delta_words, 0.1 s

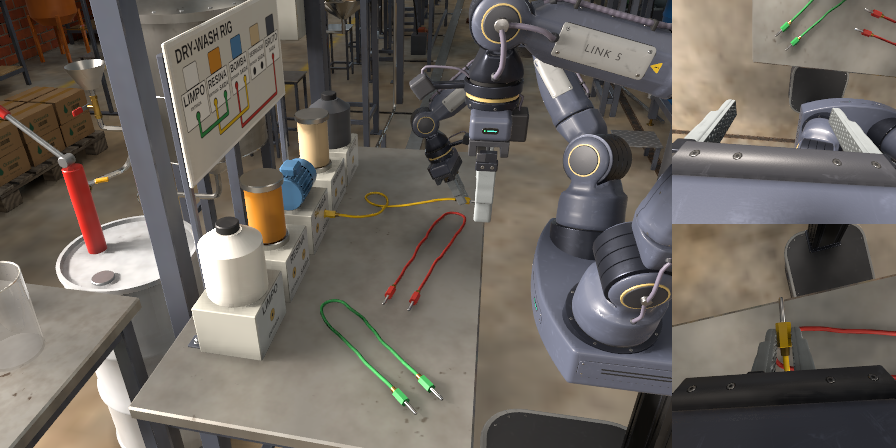R 294 718 1310, 44 88 -17, -37 0 -93, 16. L 181 363 681, 0 100 0, 23 0 97, 110. Base. Camera 1623, -2 51 86, 100 5 0

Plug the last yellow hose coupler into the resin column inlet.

R left 18 near 20 cw 10 close 16 L right 0 tipaway 0 B500500500
